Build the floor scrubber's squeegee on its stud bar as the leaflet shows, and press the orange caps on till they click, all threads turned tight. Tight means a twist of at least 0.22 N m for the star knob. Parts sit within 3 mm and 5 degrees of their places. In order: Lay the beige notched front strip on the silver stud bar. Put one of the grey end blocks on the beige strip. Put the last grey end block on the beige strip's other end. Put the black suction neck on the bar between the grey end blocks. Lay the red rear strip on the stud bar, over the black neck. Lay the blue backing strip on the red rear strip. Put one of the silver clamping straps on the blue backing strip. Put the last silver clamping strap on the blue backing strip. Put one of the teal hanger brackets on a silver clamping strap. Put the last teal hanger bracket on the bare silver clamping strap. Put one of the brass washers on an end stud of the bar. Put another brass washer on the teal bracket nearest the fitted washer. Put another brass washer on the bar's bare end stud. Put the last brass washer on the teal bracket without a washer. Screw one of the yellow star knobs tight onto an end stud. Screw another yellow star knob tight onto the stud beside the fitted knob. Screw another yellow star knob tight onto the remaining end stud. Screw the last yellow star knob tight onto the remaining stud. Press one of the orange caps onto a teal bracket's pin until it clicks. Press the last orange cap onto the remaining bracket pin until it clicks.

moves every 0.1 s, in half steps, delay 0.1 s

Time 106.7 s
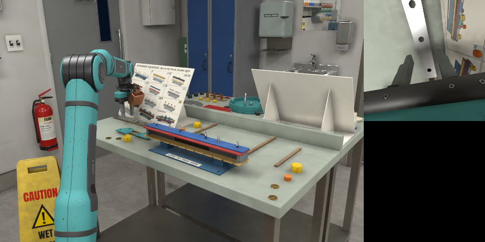C516 R430605638500600500566500575044

hold
hold
hold
R505496496
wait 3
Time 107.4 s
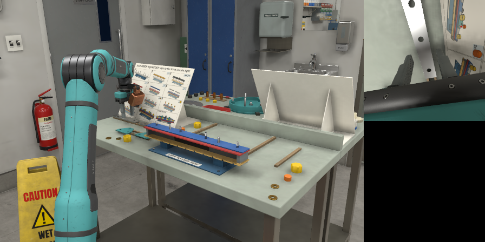C516 R430605638500600500566500575044

hold
R500510497
R500522497
R500526497
R502520499
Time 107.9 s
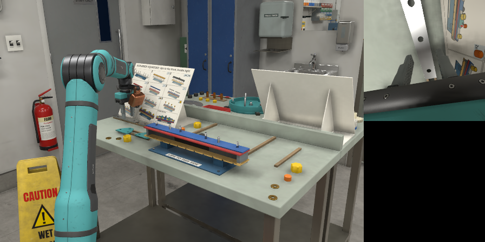C516 R431607638500600500566500575044

hold
hold
hold
R500498497500500500460
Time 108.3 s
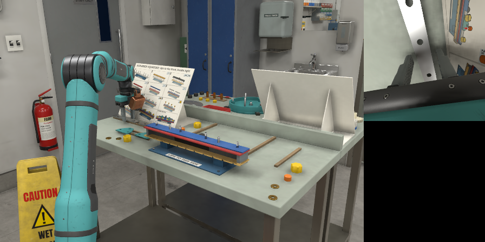C516 R431610638500600500566500575044

R500498497500500500460
R500498497500500500466
hold
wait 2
R500476497
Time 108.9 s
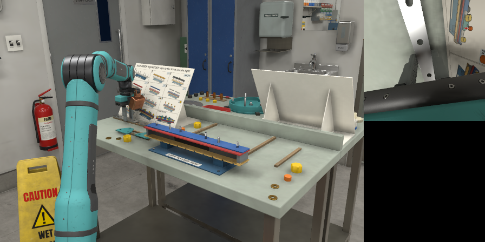C516 R431610638500600500566500575028

R502448496500498500500
R506410489500492500500
R511380480501482502500
R523368459501462502500
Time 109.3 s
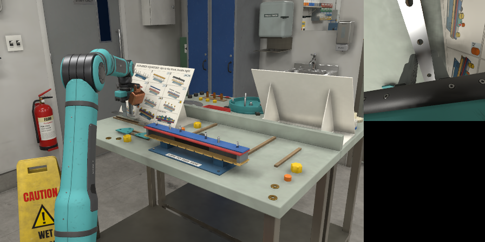C516 R431601637500600499564500577028

R536370440501440502500
R549400418500418500500
R558432403500404500500
R563466394500394500500
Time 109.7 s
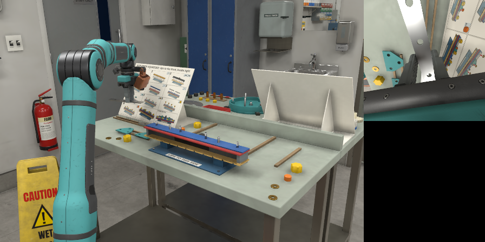C516 R436584629500600500540500592028

R565484390500392500500
R563492390500390500500
R564494390500390500500
R564496390500390500500
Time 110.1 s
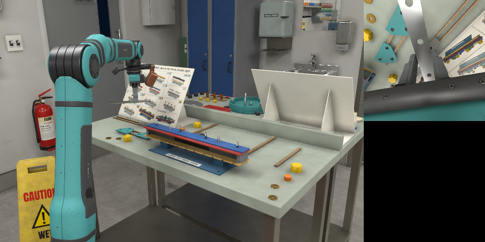C516 R446580612500600500481500598028

R566496390500390500500
R566496390500390500500
R566496389500390500500
R565496390500390500500
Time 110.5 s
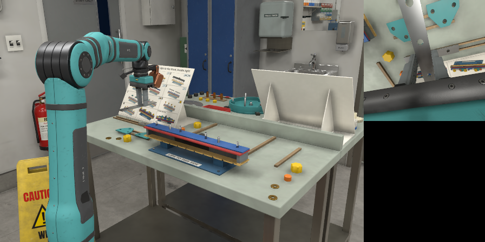C516 R458580592500600500422500562028

R565496389500390500500
R564496391500388500500
R564496390500388500500
R563496391500390500500
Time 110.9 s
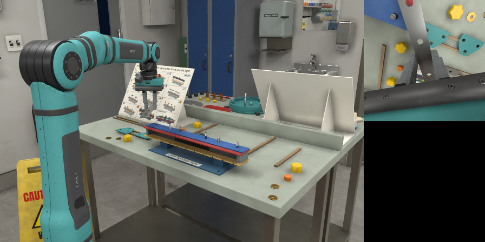C516 R468580575500600501400500504028

R562498390498392498500
R559502396498396498500
R553506407498406499500
R541514429498428499500
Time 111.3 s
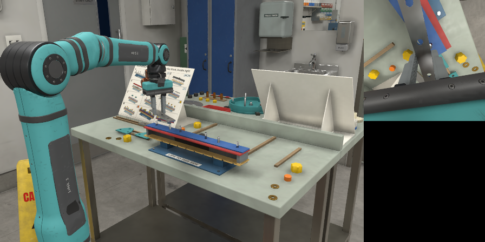C516 R479580558500600501416500446028

R528518451498452499500
R514516475499474499500
R506508489
hold
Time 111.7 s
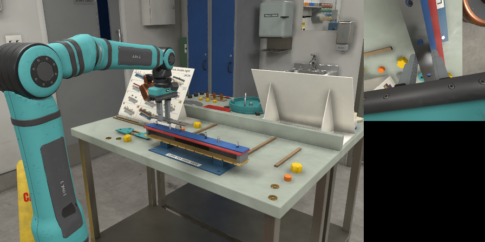C516 R483584550500600500434500425028

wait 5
R497498500
hold
hold
hold
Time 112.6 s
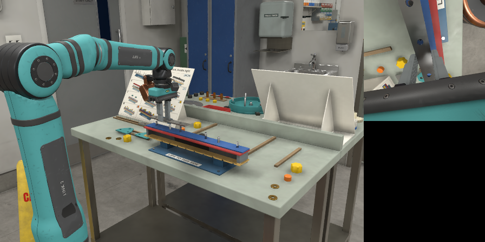C516 R483584550500600500434500425028

hold
R500500497
R500506497
R500512497
R499516498
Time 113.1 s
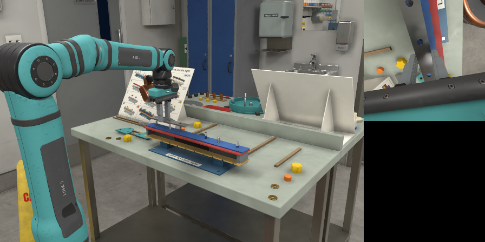C516 R483585550500600500434500425028

R499520498
R497524497
R499524498
R499520498
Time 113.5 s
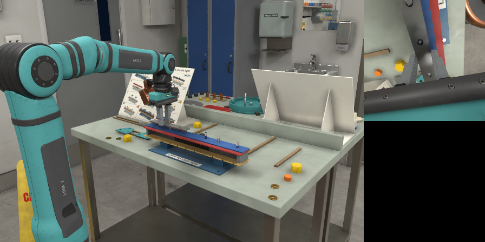C516 R483589550500600500434500425028

R499512498
hold
hold
hold
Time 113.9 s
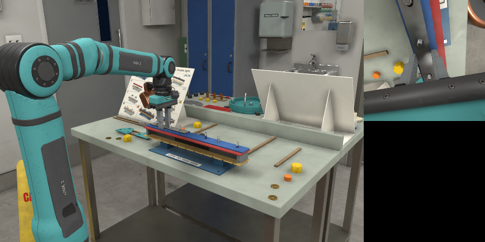C516 R483591550500600500434500425028

R500498497500500500510
hold
hold
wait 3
R498480501
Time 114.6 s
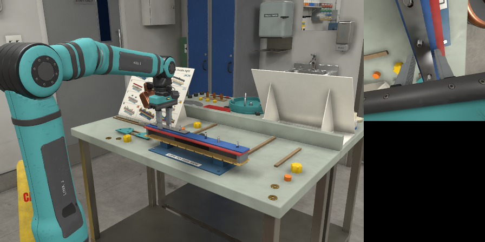C516 R483591550500600500434500425038

R497462508
R486450539
R477452574500500500507
R466466610
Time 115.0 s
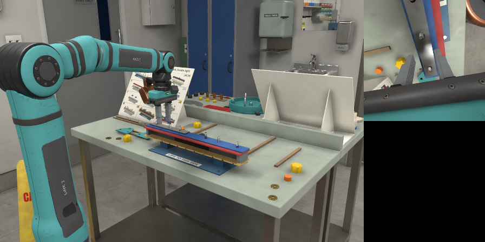C516 R483587551500600500434500425038

R460480631
R455490640
R454498641
R452506643
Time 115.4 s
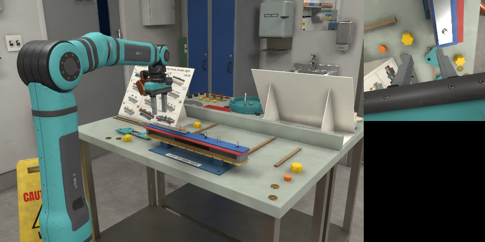C516 R476582574500600499434500425045

R454516641
R456536635
R461560622
R471584592
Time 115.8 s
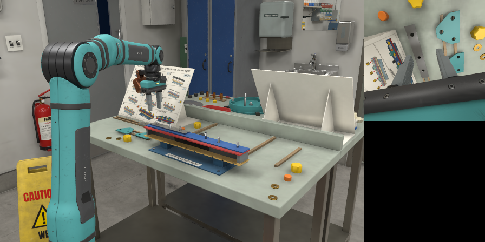C516 R469585594500600499434500425045

R482596561
R491586529
R495564510
R498536501
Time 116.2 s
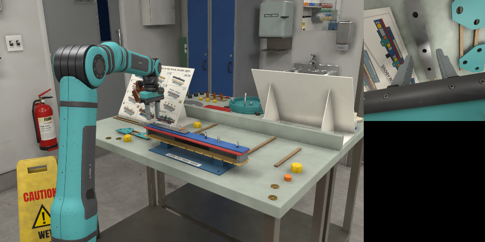C516 R465601607500600499434499425045

hold
hold
hold
hold
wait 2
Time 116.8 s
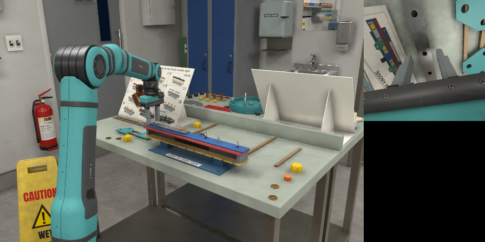C516 R465604607500600500434500425045

R502498496
hold
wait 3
R500514500
R500528500
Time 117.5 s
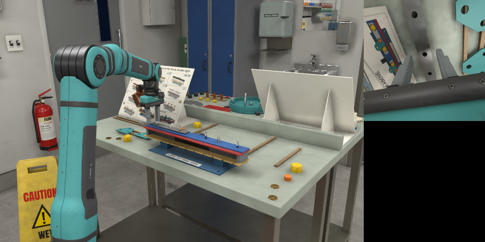C516 R466604607500600500434500425045

R500534500
R500526497
hold
R500504497
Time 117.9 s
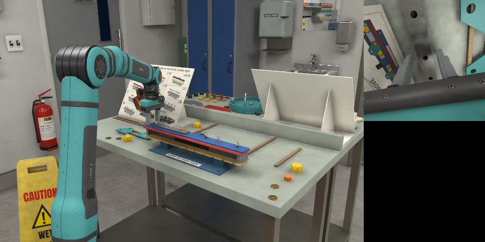C516 R466609607500600500434500425045

hold
R502498499500500500460
R500496497500500500460
R500496497500500500468
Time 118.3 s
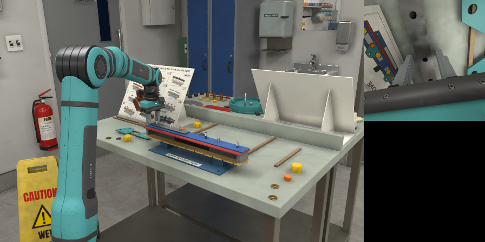C516 R466610607500600500434500425032

hold
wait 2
R500472497
R503444495
R510406484
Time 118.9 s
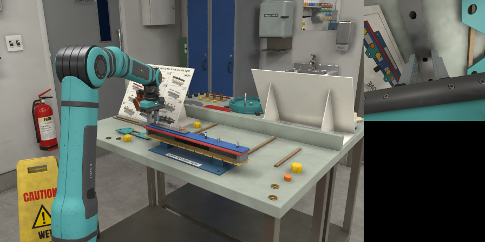C516 R466609607500600499434500425028

R519380467
R536372444
R554382419
R570408394
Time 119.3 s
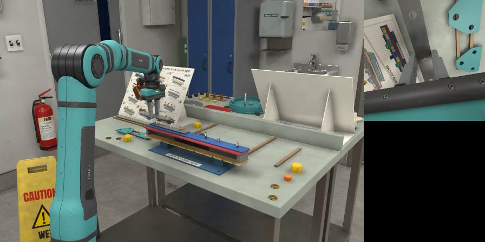C516 R468593603500600500434500425028

R581438379500500500500
R587464368
R590482363
R592492362
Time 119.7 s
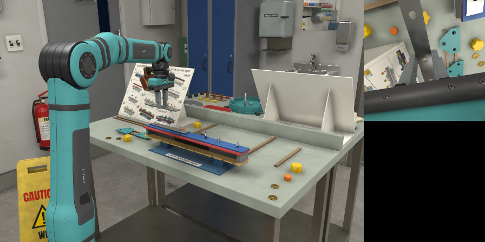C516 R480581586499600500434500425028

R592496362
R592498362
R591500360
R591498360
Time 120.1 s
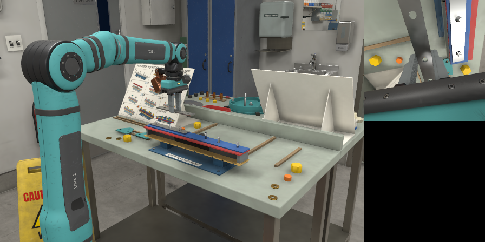C516 R495580564499600501434500425028

R591498360
R591498360
R592500362
R591500360
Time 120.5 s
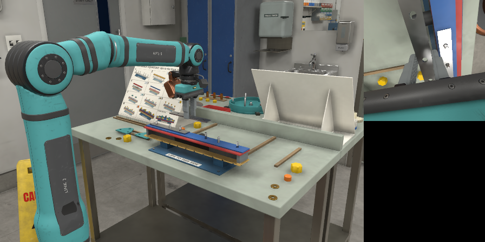C516 R510580541499600501434500424028

R590502363
R586504367
R578510379
R560516408
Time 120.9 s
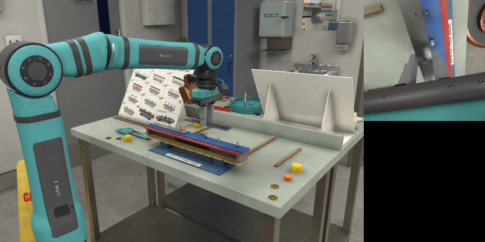C516 R525580519499600501434500425028

R540520436
R521516466
hold
R503502495
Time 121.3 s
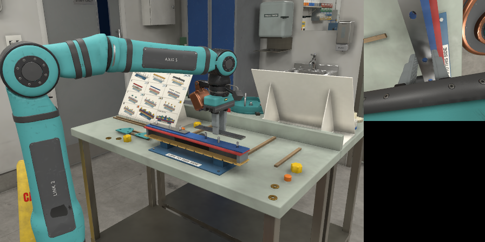C516 R533583507500600500434500425028

hold
R499498498
hold
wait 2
R494496500
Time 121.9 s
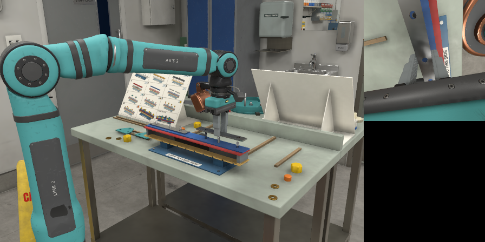C516 R534584506500600500434500425028

hold
hold
R497498500
hold
hold
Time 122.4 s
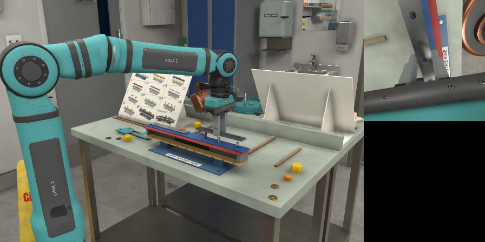C516 R533584506500600500434500425028

hold
R497500500
R499506498
R499512498
R499516498
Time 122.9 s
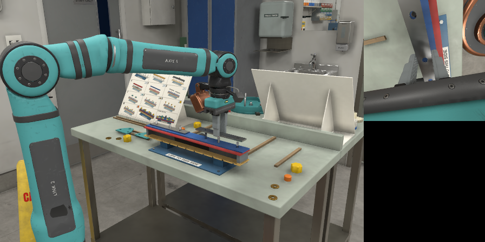C516 R533585506500600500434500425028

R497520500
R497524500
R497524500
R499520498
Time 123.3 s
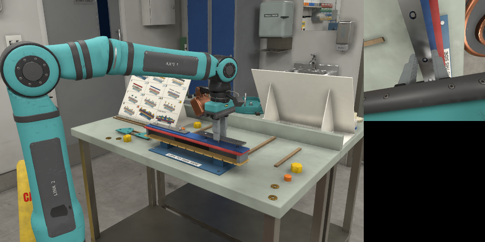C516 R533588506500600500434500425028

R497512497
hold
hold
R497498500500500500510
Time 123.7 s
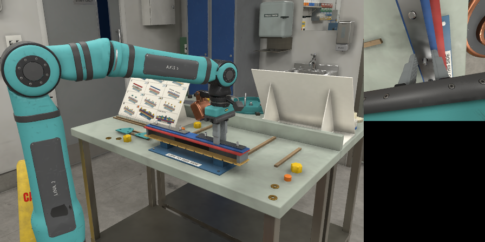C516 R533591506500600500434500425028

hold
hold
hold
hold
hold
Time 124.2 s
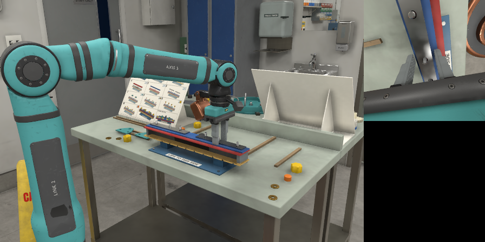C516 R533591506500600500434500425038

R485490510
R470482526500500500540
R441476551502500499540
R419478571500500500528
R400486590
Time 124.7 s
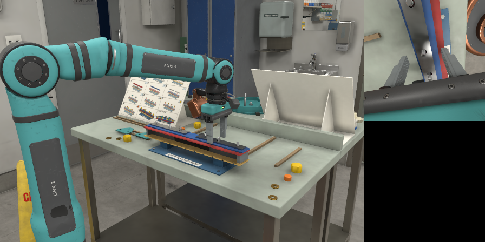C516 R530589510500600500434500425074

R391490597500500500500
R387494601
R385496603
R384498604
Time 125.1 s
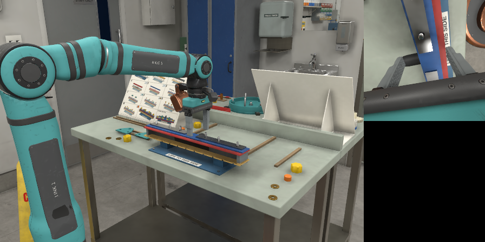C516 R513588525500600499434500425080

R384498604
R384498604
R384498604
R384498604
